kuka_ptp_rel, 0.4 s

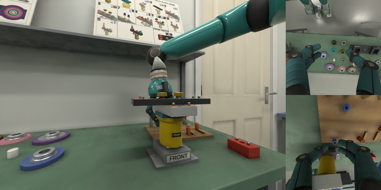R joints 130 67 -105 104 111 -79 149, 481 -202 67, -9 -8 -99, -3 -100 8, 25, tips 0 -22 145, 12 20 146, -12 20 146. L joints 144 90 -82 131 129 -96 -19, 320 210 234, 0 -1 -100, 4 100 -1, 64, tips 0 41 145, 12 -40 147, -12 -40 147. Torso joints 408. Base. Head -18 0. Camera 185 -28 160, 95 -31 0, -31 -95 0

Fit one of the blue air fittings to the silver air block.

R: PTP_REL {A1 -0.25, A2 0.54, A3 -0.25, A4 0.80, A5 -0.31, A6 0.12, A7 0.70}
R: GRIP(25.3)
